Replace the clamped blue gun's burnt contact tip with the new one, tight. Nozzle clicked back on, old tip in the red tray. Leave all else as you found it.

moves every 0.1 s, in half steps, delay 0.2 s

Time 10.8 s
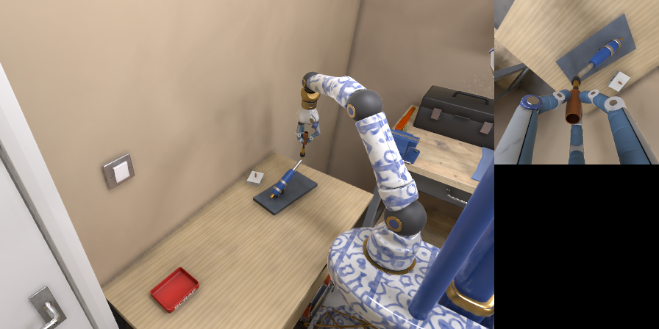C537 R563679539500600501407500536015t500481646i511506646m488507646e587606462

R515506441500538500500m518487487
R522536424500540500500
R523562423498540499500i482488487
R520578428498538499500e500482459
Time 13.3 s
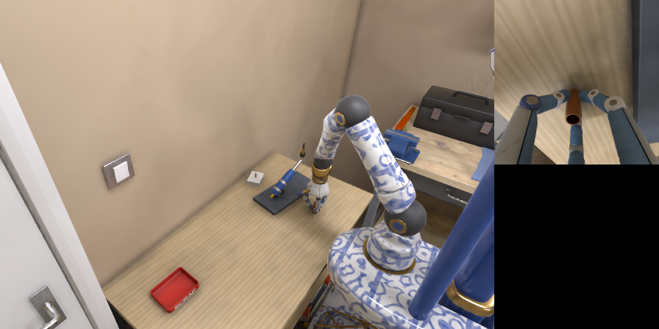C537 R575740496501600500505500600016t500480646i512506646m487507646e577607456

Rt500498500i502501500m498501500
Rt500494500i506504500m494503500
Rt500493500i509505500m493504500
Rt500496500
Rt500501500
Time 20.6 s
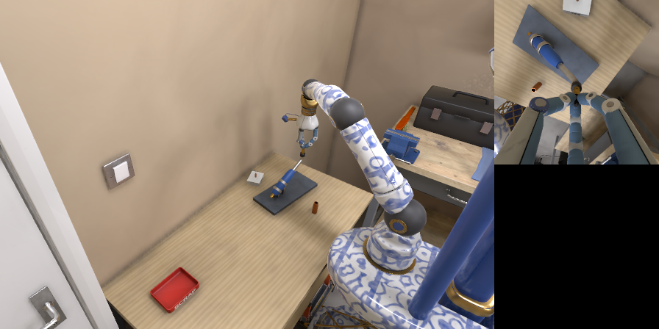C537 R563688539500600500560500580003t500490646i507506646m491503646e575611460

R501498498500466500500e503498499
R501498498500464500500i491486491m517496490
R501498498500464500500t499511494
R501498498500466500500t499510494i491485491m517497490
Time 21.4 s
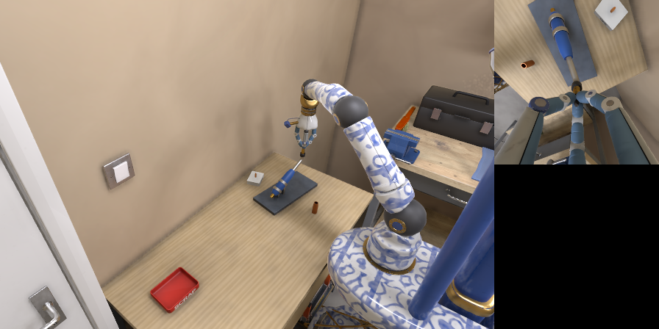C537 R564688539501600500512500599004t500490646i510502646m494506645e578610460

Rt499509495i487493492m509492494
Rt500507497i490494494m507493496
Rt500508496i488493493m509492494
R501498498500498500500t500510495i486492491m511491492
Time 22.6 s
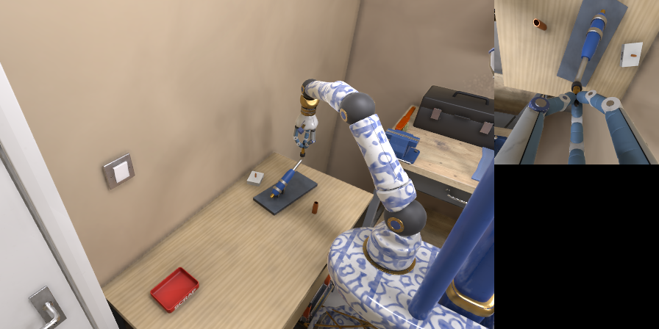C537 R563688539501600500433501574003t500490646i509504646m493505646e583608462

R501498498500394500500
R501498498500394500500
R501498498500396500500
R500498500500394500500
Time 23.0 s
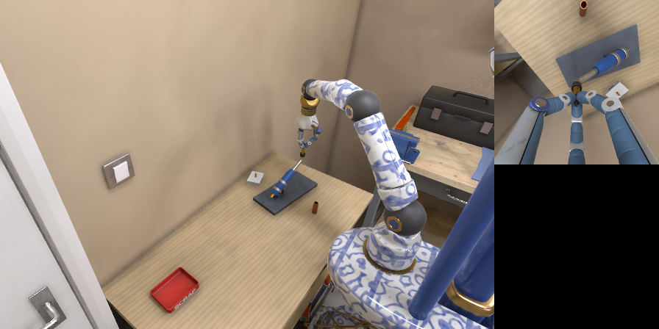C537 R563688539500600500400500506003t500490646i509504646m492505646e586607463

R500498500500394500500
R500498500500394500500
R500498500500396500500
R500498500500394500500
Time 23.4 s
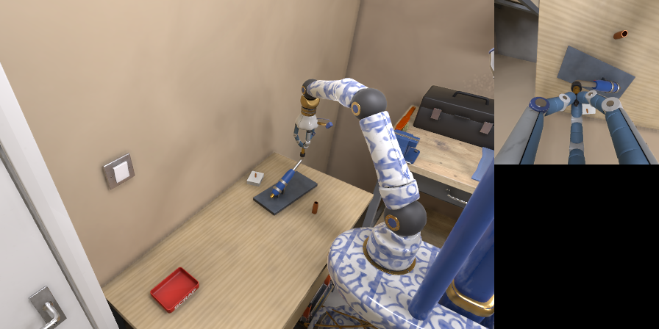C537 R563688539500600501426501433003t500490646i509504646m492505646e591606464

R500498500499394502500
R500498500499402502500e513500506
R500498500500438500500i487494492m511491493
hold
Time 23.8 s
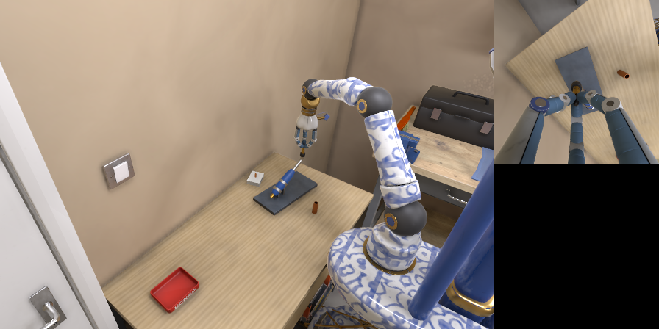C537 R563688539500600500494500400003t500490646i509504646m492505646e595605466

hold
hold
Rt500505497i493496496m506495496
R500498500500504500500t500501500i500499500m501500500
R500500500500516500500t500499500i501500500m499500500
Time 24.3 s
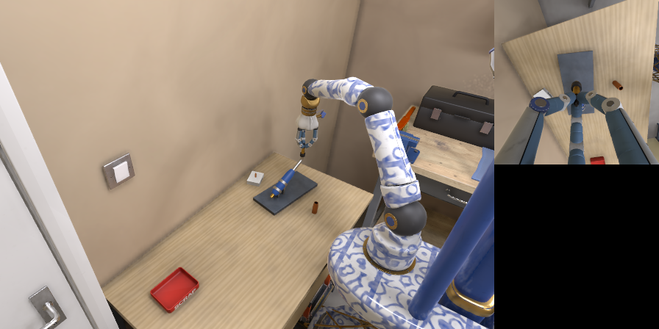C537 R564688539500600500512500401004t500490646i508504646m492505646e596605466

R500500500500532500500t500499500i501501500m499501500
R500500500500558500500t500498499i501501499m498501499
R500500500500580500500t500497500i502502500m497501500
R500500500500594500500t500497500i503502500m497501500
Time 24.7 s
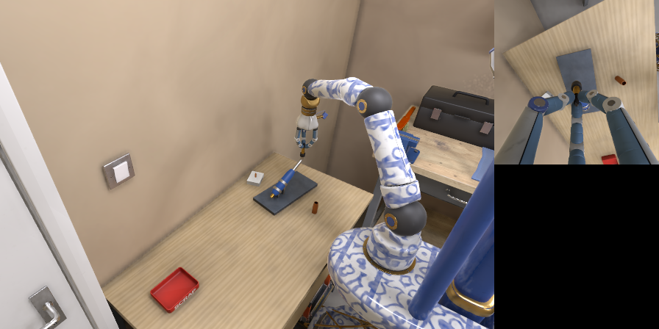C537 R563688539500600500495500400008t500488647i511505647m491506647e595605466

R500500500500604500500m497501500
R500500500500610500500i502501500m498501500
R500500500501608498500t500499500i501501500
R500500500501608498500
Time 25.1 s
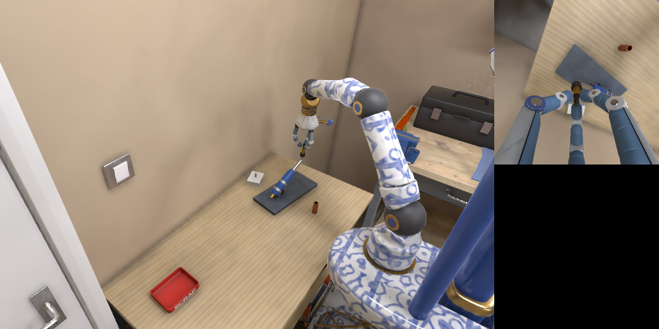C537 R563688539500600501430500429014t500485646i513507646m487507646e592606465

R500498500500608500500
R500498500500610500500
R501500498500610500500
R501500498500608500500e473508493
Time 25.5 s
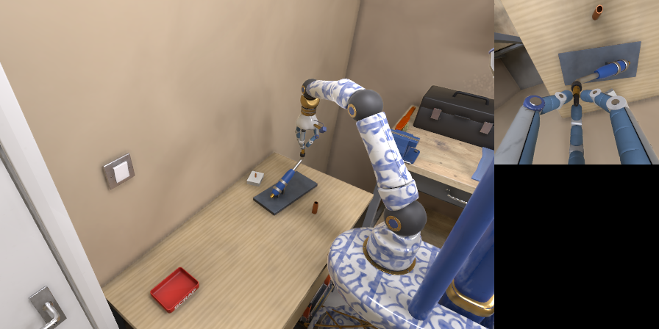C537 R563687539500600501400500502016t500484646i514508647m487508646e588606463

R500500500500610500500
R499500502500608500500
R502500501500608500500
R502498501500610500500
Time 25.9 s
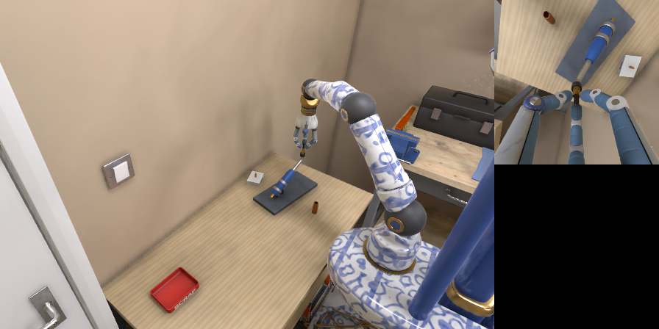C537 R563688538500600500433500574016t500484646i514508647m487508646e583608462

R500500500501610498500
R500500500501608498500
R500500500500608500500
R501500498500608500500
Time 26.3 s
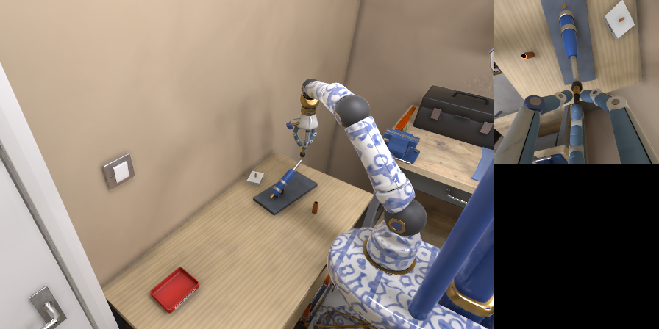C537 R563688539501600500508500600016t500484646i514508647m486508646e579610461

R500500500500610500500e473514493
R500498500503610499500
R500500500501608498500
R500500500500608500500
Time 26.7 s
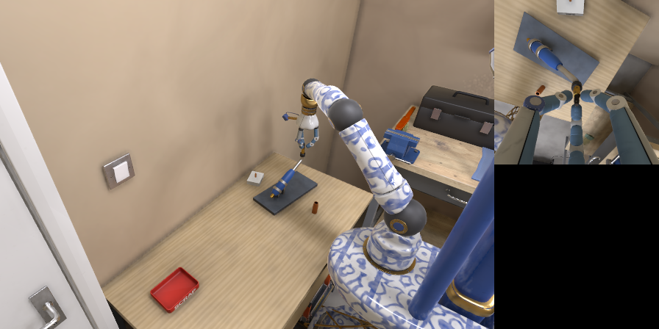C537 R563688539500600499578501563016t500484646i514508647m486508646e574612460

R500500500502610501500
R500500500502610501500
R501500498500608500500
R502500501500608500500e475522498
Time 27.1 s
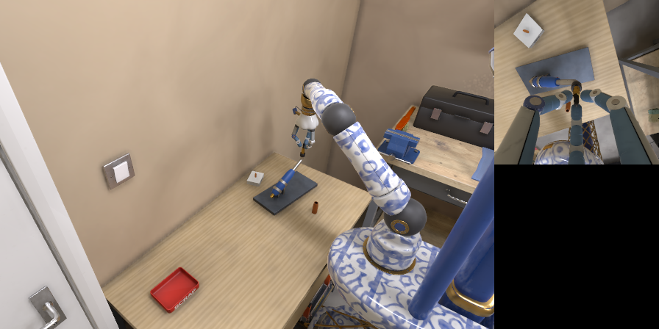C537 R563687538499600500599501487016t500484646i514508647m486508646e569615458

R500500500501602498500
R498498499501564498500
R500498500500522500500
hold
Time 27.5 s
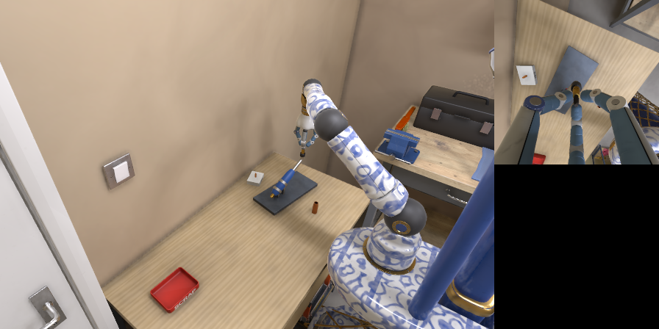C537 R563688538500600500563500423016t500484646i514508647m486508646e564619457

hold
Rt500502500i498499500m502499500
Rt500504500i496498500m504498500
Rt500504500i496498500m504498500
R500500500500496500500t500504500i496498500m504498500
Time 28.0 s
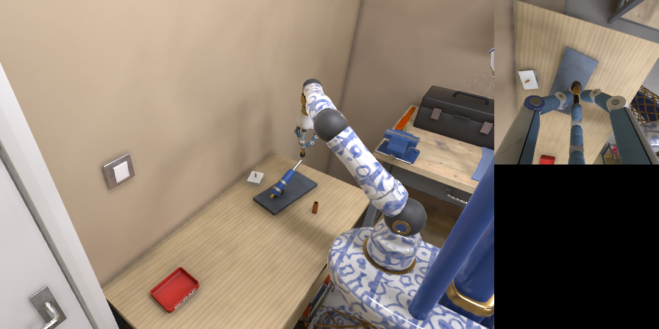C537 R563687539500600500560501420015t500485646i513508647m487507646e564619457

R500500500500484500500t500504500i496497500m504497500
R500500500500468500500t500501500i496497500m501500500
R500500500500444500500t500502499i497498498m503498498
R500500500500422500500t500506497i492496495m509495495
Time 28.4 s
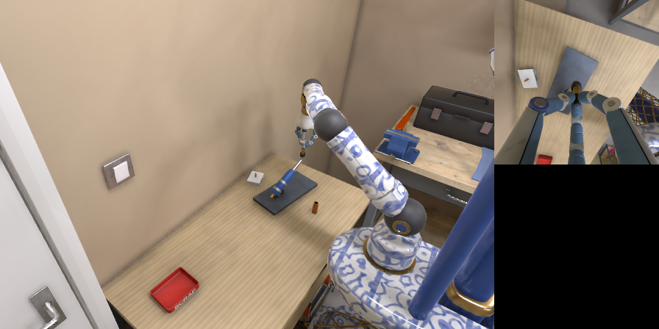C537 R563687539500600500565500424006t500489647i509505647m490506647e564619458

R500500500498404499500t500510495i489493492m513493492
R500500500498396499500t500511494i487492491m515493491
R500500500499392502500e518486503
R501498498499392502500m514493492
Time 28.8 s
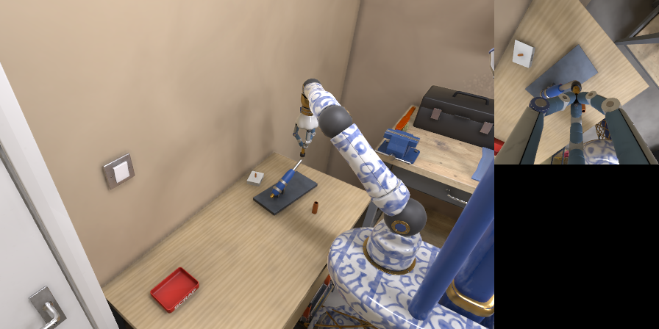C537 R563688539500600500595500468004t500490646i508505646m491504647e568616458

R501500498500392500500i488492492
R500500500500392500500
R500498500500392500500
R500498500497392501500
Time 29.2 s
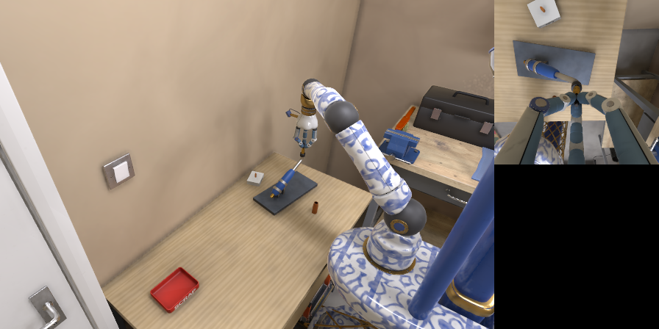C537 R563688539500600500589500546003t500490646i508505646m492504646e572613459

R501500498497392501500
R501500498500392500500
R501500498500392500500e516492503
R500500500499392502500
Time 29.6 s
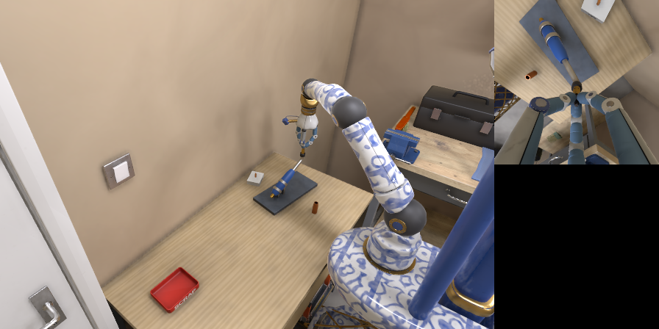C537 R563688539500600499528501596003t500490646i508505646m492505646e577610460

R500500500499392502500
R500500500500392500500
R500500500498392499500
R500500500498392499500
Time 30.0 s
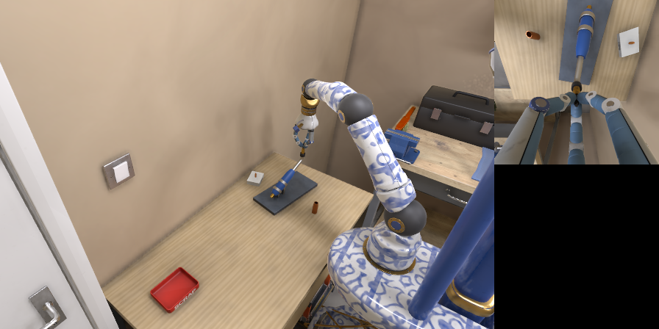C537 R563687539500600500450500587003t500490646i508505646m491505646e582608461

R500500500500392500500
R500500500499392502500
R500500500499392502500
R500500500500392500500e514496504
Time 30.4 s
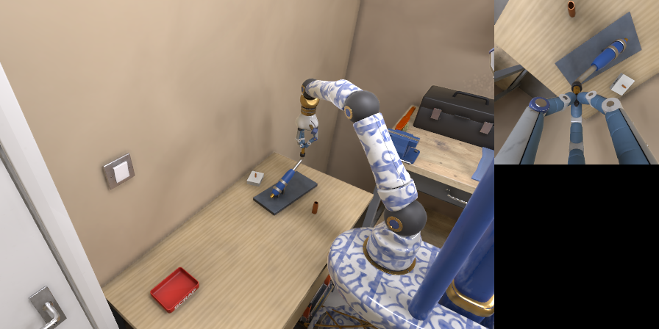C537 R563687539501600500403501524003t500490646i508505646m491505646e586607463

R500500500500392500500
R500500500500392500500
R500500500500392500500
R498500499500392500500
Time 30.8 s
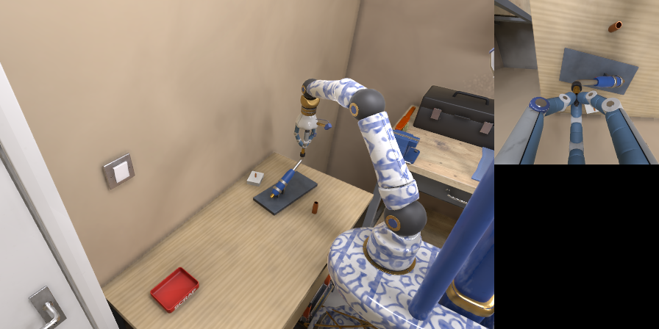C537 R563687539500600500416500446003t500490646i508505646m492504646e590606464

R500500500499392502500
R500500500499400502500
R500500500500438500500
R498500499500476500500
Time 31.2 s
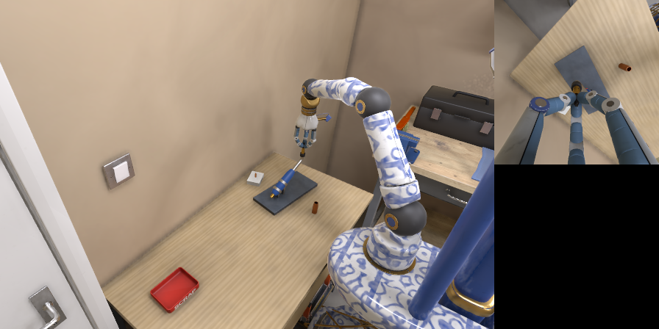C537 R563687539500600500480500402003t500490646i508505646m492504646e595605466

Rt500508496i490493493m512495493
Rt500507496i491493494m510496494
Rt500506497i493495495m508497495
Rt500502499i497498499m503499499
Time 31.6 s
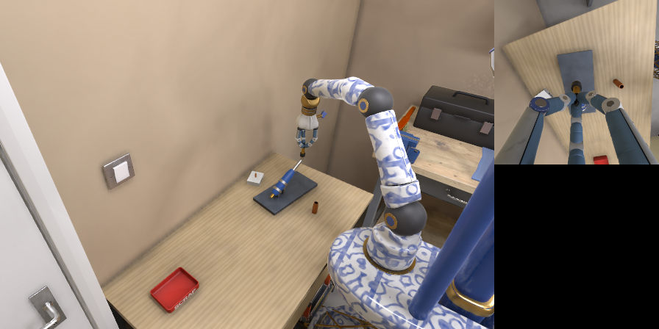C537 R563687539500600500509500400003t500490646i508505646m492504646e596605467

R500500500500504500500t500499500i500501500m499500500
R500500500500516500500i500501500m499500500
R500500500500534500500t500499500i501501500m498501500
R500500500500558500500t500498500i502501500m498501500
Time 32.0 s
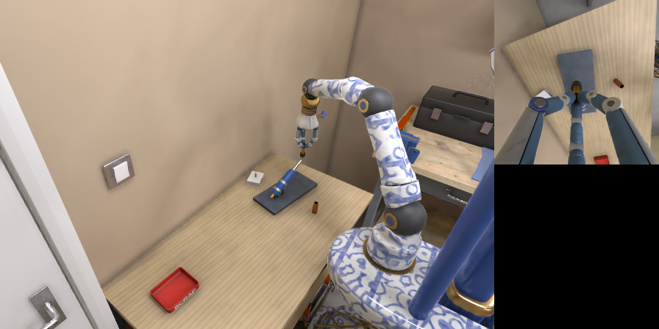C537 R563687539499600500507500400006t500489646i510505647m491505646e596605467

R500500500500578500500t500496500i503502500m497502500
R500500500501594498500
R500500500501604498500m497501500e474502489
R500500500500608500500i501501500m498501500
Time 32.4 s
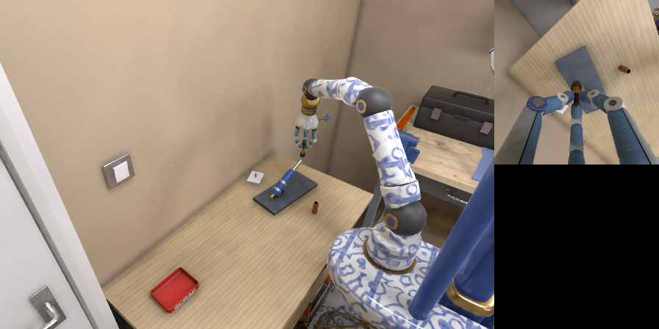C537 R563687539499600500468500405011t500486646i511506647m489506646e595605466

R500498500500608500500i501501500
R500500500500608500500
R500500500501608498500
R500500500501608498500
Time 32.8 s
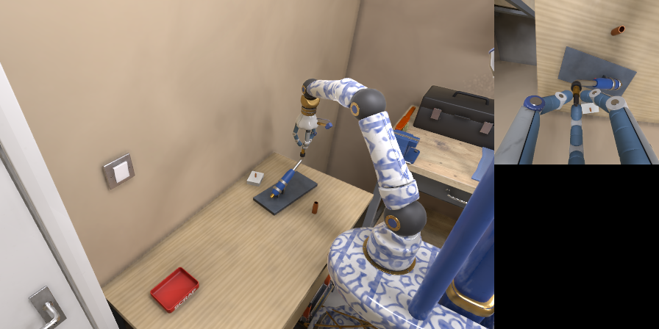C537 R563687539500600501410500456016t500484646i513508647m486508646e590606464

R500500500500608500500
R500500500500608500500
R500498500500608500500
R500500500500608500500e475508493
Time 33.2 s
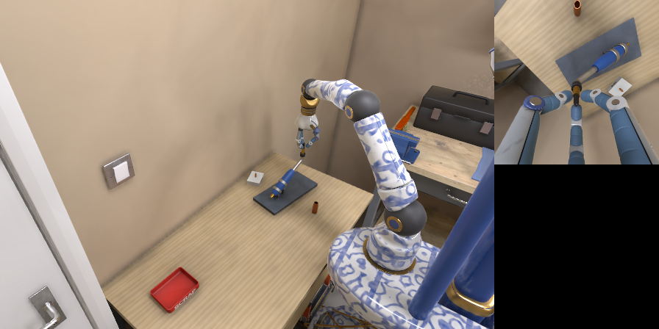C537 R563687539501600500406500534016t500484646i514508647m486508646e586607463

R500500500500610500500
R500500500500608500500
R502500501501608498500
R502500501501608498500
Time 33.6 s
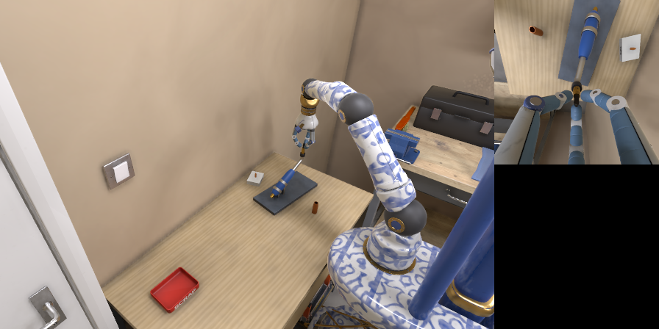C537 R563687538500600500460500592016t500484646i514508647m486508646e581608461

R500498500502608501500
R500498500502608501500
R501500498500608500500e473516493
R500500500500608500500
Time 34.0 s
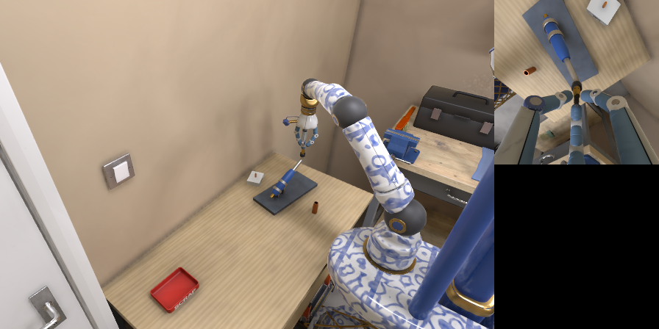C537 R563687539500600500539500592016t500484646i514508647m486508646e577610460

R500500500501608498500
R502500501501608498500
R500500500500608500500
R500500500502608501500
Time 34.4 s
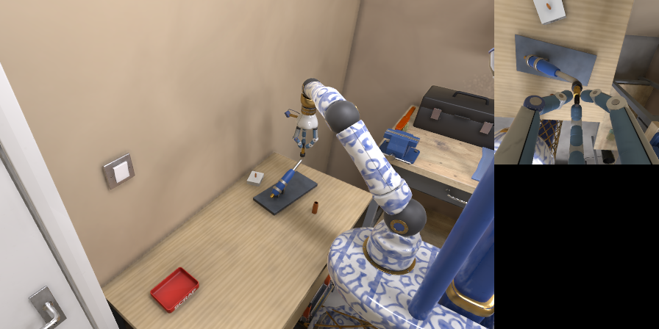C537 R563687539500600500593500536016t500484646i514508647m486508646e571613459

R500500500502608501500
R500498500500608500500
R500500500500600500500e475522498
R500500500501562498500
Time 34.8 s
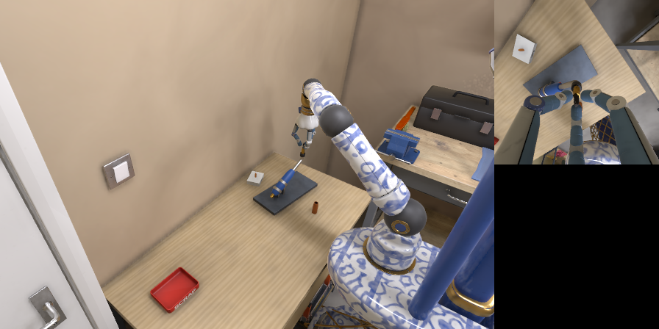C537 R563687539499600500590501457016t500484646i514508647m486508646e567616458

R501500498500524500500
R500500500500504500500
R502500501
hold
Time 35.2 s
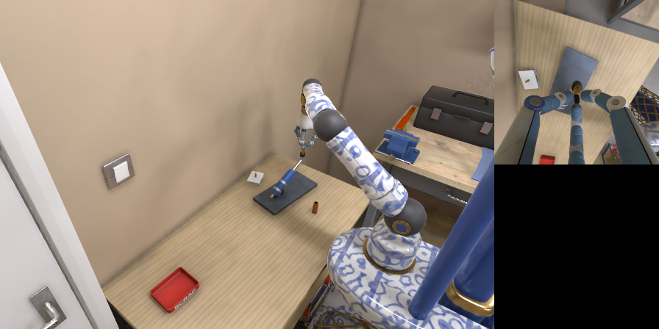C537 R563687538499600500560501420016t500484646i514508647m486508646e564619457

hold
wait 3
Rt500504500i496497500m504498500
hold
R500500500500498500500t500504500i496497500m504498500
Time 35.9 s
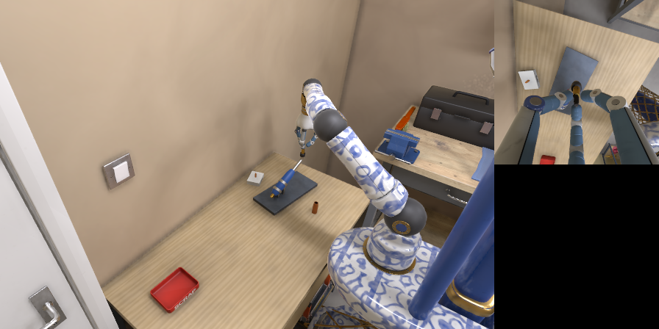C537 R563687539499600500560501420016t500484646i514508647m486508646e564619457

R500500500500496500500t500504500i495497500m504498500
R500500500500484500500t500504500i495498500m504498500
R500500500500468500500t500501500i498499499m502499499
R501500498498444499500t500504497i494496495m507496495
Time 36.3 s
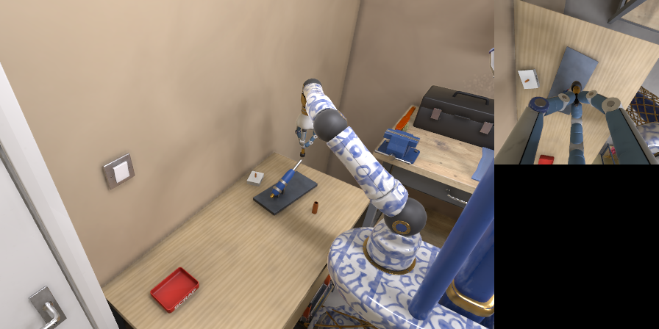C537 R563687539500600500562501422006t500489647i509505647m490506647e564619457

R501500498498422499500t500508495i489493492m512494492
R500500500500404500500t500511494i486492491m514493492
R500498500499396502500i487492492m512494493
R500498500499394502500
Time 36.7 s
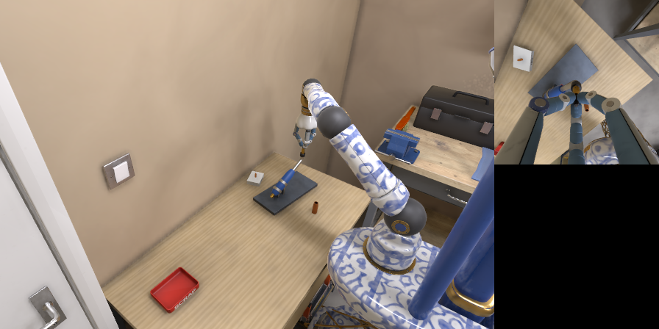C537 R563688539500600500591500459004t500490646i508505646m491504646e566617458

R500498500500392500500m512494493e518488503
R501498498500392500500i488492492
R501498498500392500500
R501500498499392502500
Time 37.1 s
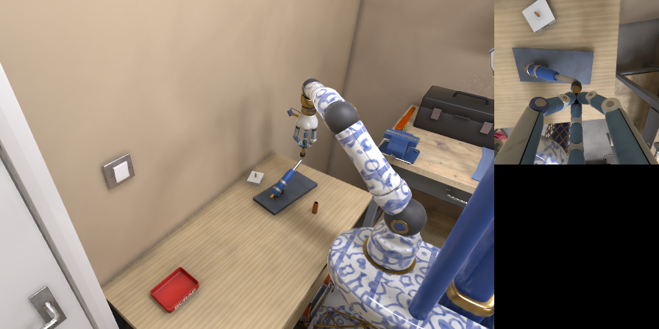C537 R563688539500600500593500537004t500490646i508505646m491504646e571614459

R501500498497392501500
R500498500498392499500
R500498500500392500500
R501500498500392500500
